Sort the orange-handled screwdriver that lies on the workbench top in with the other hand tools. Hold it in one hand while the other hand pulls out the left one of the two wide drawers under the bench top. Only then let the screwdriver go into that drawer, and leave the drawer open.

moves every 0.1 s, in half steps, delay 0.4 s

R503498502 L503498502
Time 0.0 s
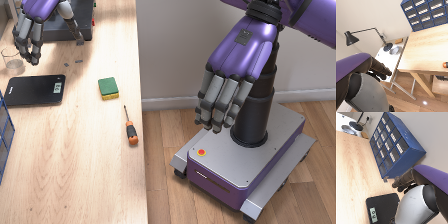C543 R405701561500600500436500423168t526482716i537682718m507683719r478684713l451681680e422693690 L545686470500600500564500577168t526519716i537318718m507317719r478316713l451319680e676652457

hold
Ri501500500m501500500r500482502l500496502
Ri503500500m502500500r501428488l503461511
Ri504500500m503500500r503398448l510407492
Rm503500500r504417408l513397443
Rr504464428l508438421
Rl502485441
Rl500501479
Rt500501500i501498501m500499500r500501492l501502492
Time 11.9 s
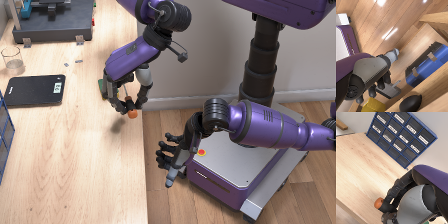C543 R473725509500600500402500481025t526554718i542605719m511606719r482575598l461573589e445641619 L487781506408532522465407488000t613332639i540382672m509378681r477394668l447405645e657751502

Lr501506493l501505494
Lr501506493l502504494
Lr501506493l501504494
Lr501505493l501504494
Lr501505493l502503494
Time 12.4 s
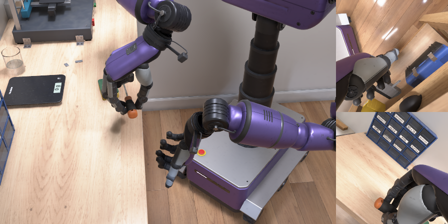C543 R473725509500600500402500481025t526554718i542605719m511606719r482575598l461573589e445641619 L487781506408532522465407488000t613332639i540382672m509378681r478405658l448413636e657751502

L499498502r501505493l502503494
L478498498r500504493l502503494e456512526
L452500496r500504492l501502494e425520550
L431504497r500504492l501502494e409504541
L423502495r501503492l501502494
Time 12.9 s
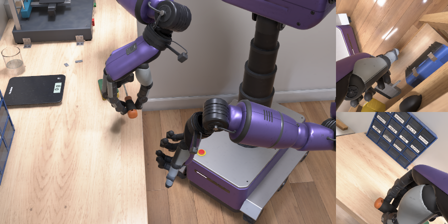C543 R473725509500600500402500481025t526554718i542605719m511606719r482575598l461573589e445641619 L487781506408532522465407488000t613332639i540382672m509378681r480414646l451420626e657751502

L429500493r501503492l501502494
L441498494r500502493l501502495
L457496497r500502493l501502496
L472494500r500502493l501503496
L483488499r500501493l501503496
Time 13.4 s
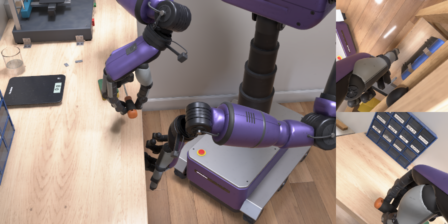C543 R473725509500600500402500481025t526554718i542605719m511606719r482575598l461573589e444641619 L471782504408531523466407488000t613332639i540382672m509378681r481420633l453424615e642753509

L484480500r500501493l501503496
L489476501r500501493l501502496
L490468503r501502494l501502496
L493470502l501502496
L495476503l501502497
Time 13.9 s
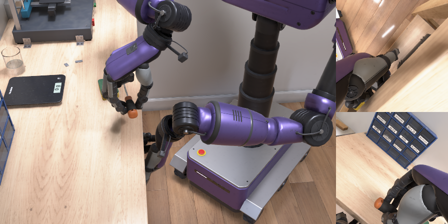C543 R474725509500600500402500481025t526554718i542605719m511606719r482575598l461573589e445641619 L462781503408532522465407489000t613332639i540381671m509378681r481422621l455428608e631749510

L505484504l501502497
L522486505l501503497
L545488508l501503497e524502489
L569492509l501503497
L592494509l501502496
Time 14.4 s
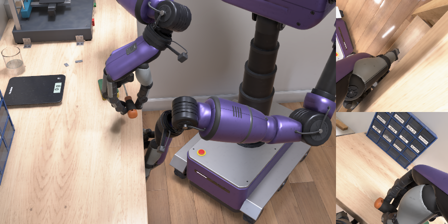C543 R473725509500600500402500481025t526554718i542605719m511606719r482575598l461573589e445641619 L462777503408532521465407489000t613332639i540381671m509377681r482424614l457431603e630748509

L604496511l501501496e563534511
L608496512e556548539
L607496513m500502498e549550554
L607496513e552542551
L607498513e562528528
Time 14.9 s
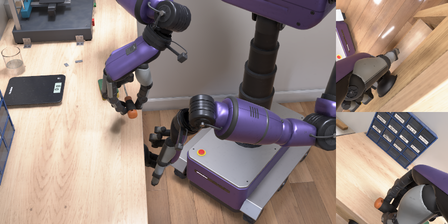C543 R473725509500600500402500481025t526554718i542605719m511606719r482575598l461573589e445641619 L480775505407530521467406489000t613332639i540380673m509376683r482424613l459435596e647755510

Rt501525493m499488495r500501499 L607498513
L607496513
L608496514
L608498514
L608498514
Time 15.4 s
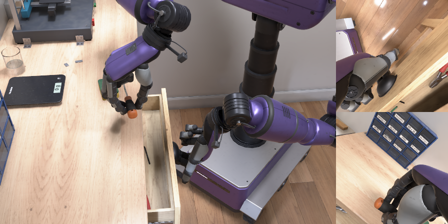C543 R473725509500600500402500481025t526554718i542605719m511606719r482575598l461573589e445641619 L505775507407530521467406489000t613332639i540380673m509377683r482424613l459435595e663766521

L608498514
L606498515e583488502
L600498515
L583498512
L563498511
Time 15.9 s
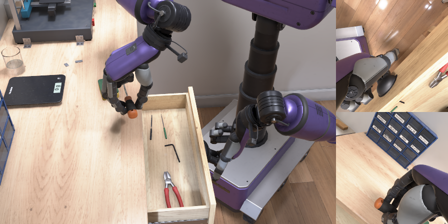C543 R473725509500600500402500481025t526554718i542605719m511605719r482575598l461573589e445641619 L535775510407530521467406489000t613332639i540380673m509377682r482424613l459435595e695768526

L547496509m500502498
L539498508
L527496508
hold
hold
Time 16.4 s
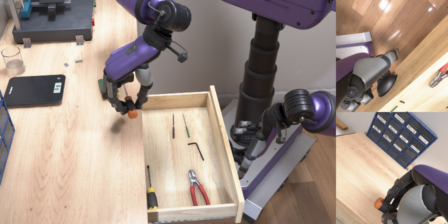C543 R473725509500600500402500481025t526554718i542605719m511605719r482575598l461573589e445641619 L553775511407530521467406489000t613332639i540380672m509377682r482424613l459435595e712766529

hold
R528512500500502500500 L502508504
R556530493e531508458 L499522504
R577544490e549494444 L499534504i499499501m499500500
R582548486500502503500e551510438 L500542503i500500501m499499501
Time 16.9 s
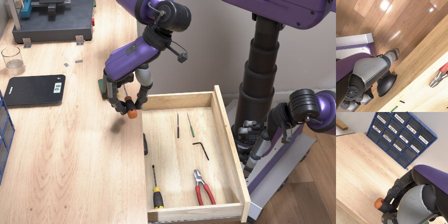C543 R473725509500600500402500481025t526554718i542605719m511605719r482575598l461573589e445641619 L557775512407530522467406489000t613332639i540381672m509378682r482424613l459435595e717765530

R586550489e553536440 L517552514
R586550489500502500500e554542441 L539560525500498500500m500499500
R580550489 L558562533498494503500
R573554491 L567558535498490506500e579492568
R552554495501500498500 L564546532497486508500e585484557
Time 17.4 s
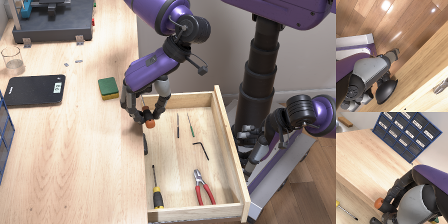C543 R490736506499600499401499483025t526554718i542605719m511605719r482575598l461573589e453641610 L557784513408531522466407489000t613332639i540382671m508379681r482424613l459435595e717766532

R530546498 L557530527497484510500e577478558
R520536498 L555520523497484510500e565476569
R517544501497500498500 L555522528497484510500e556480580
R510554500 L554522525496482512500e553478588
R506562502 L551522523496482512500
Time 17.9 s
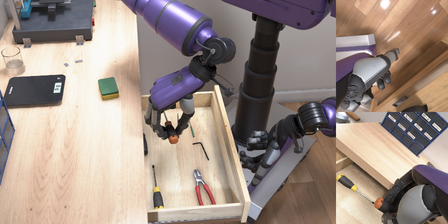C543 R508752503498600501401498485025t526554718i542605719m511605719r482575598l461573589e467652596 L572799520404525513474404488000t613332639i540382672m508378681r482424613l459435595e744760553

R503564502e509544495 L533510516
R502564501e508542496 L512502507
R499560502e507544498 L502500501501498498500
R500554503e506542499
R502538504
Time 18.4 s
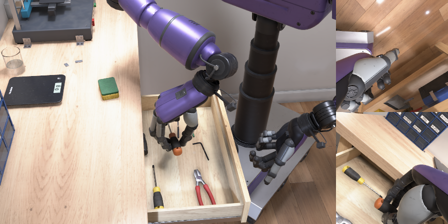C543 R511766502499600500401499485025t526554718i542605719m511605719r482575598l461573589e469660594 L584803525401515500485402489000t613332639i540382672m508378681r482424613l459435595e759752573

R502530504
R500524503
R499518502
R502508501
hold
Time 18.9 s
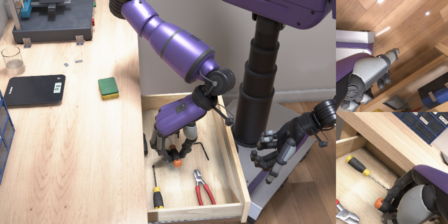C543 R511781502499600500401499484025t526554718i542605719m511605719r482575598l461573589e471668594 L585803525401515499485402489000t613332639i540382672m508378681r482424613l459435595e761752577

hold
hold
Rt502519495i498491498m500490496
Rt501506499i499497500m500497499
Rt500499500i500501500m500501500l500500501
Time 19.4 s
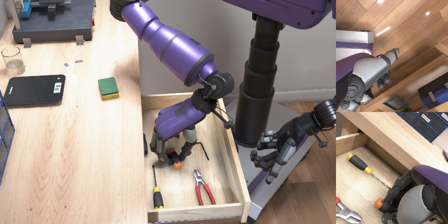C543 R511784502500600499401500484025t525554718i542605719m511606719r482575598l461573589e471671594 L585803525401515499485402488000t613332639i540382672m508378681r482424613l459435595e761752577

Rt500498500i500502499m500502500l500500501
Rt500496500i500503499m500503499l501500500
Rt500495500i500503500m500503500l501500500
Rt501492500i500509500m500508500r500497507l501497506
Rt501491501i500507500r500498506l501498505
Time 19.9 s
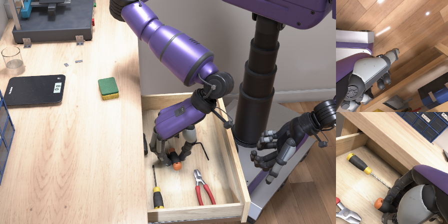C543 R511784502500600499401500485028t525553718i542607720m511608720r482575598l461573589e471671594 L585803525401515499485402488000t613332639i540382672m508378681r482424613l459435595e761752577

Rt501491501m500504500r500497512l502497510
Rt501493501
R503500502t501494501r500501506l501499507
R502492504r500500504
R502478504l501500503
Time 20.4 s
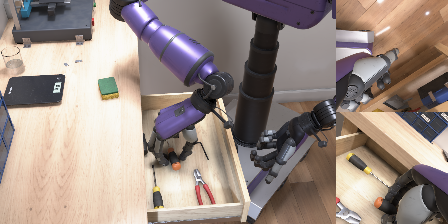C543 R511784502500600499401499485041t526549717i542616719m511616719r483573604l461570595e471671594 L585803525401515499485402488000t613332639i540382672m508378681r482424613l459435595e761752577

R503464502t500503500r500499502e502486497
R502454501t500505500r500499502e500478497
R502444501e498476499
R502432501e497474500
R502414501t499501500e497462500
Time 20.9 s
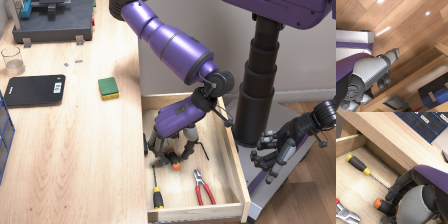C543 R511780503499600499401499485047t527543718i542616719m511616719r483571614l463568604e470669594 L585803525401515499485402488000t613332639i540382672m508378681r482424613l459435595e761752577

R503406502e496458502
R503402502e500454500
R502402501
R502402501
R502406501e504452501
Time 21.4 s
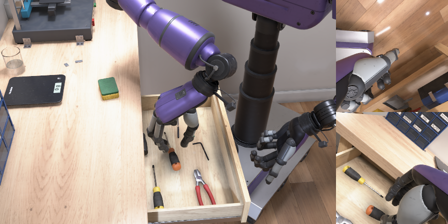C543 R511762502499600498401499485043t526547718i542616719m511616719r483570615l463568604e468660595 L585803525401515499485402488000t613332639i540382672m508378681r482424613l459435595e761752577

R503416502e512430501
R503430502e510438503
R502456501e508472499
hold
hold
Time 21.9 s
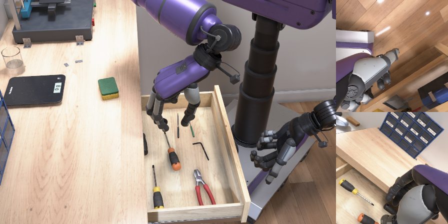C543 R511737502499600499401499485043t526548718i542616719m511616719r483570615l463568604e467645597 L585803525401515499485402488000t613332639i540382672m508378681r482424613l459435595e761751577

hold
hold
hold
hold
hold
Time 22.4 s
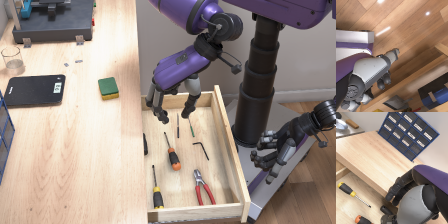C543 R511729502499600500401499485043t526548718i542616719m511616719r483570615l463568604e468635597 L585803525401515499485402488000t613332639i540382672m508378681r482424613l459435595e761751577

hold
hold
hold
hold
hold
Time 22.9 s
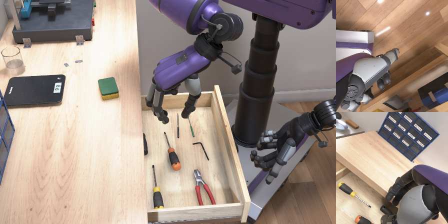C543 R511729502499600500401499485043t526548718i542616719m511616719r483570615l463568604e468635597 L585803525401515499485402488000t613332639i540382672m508378681r482424613l459435595e761751577

hold
hold
hold
hold
hold
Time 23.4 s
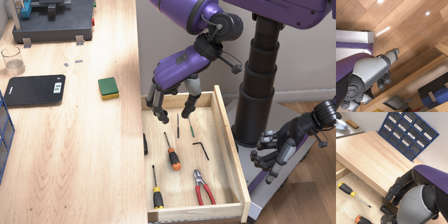C543 R511729502499600500401499485043t526548718i542616719m511616719r483570615l463568604e468635597 L585803525401515499485402488000t613332639i540382672m508378681r482424613l459435595e761751577

done
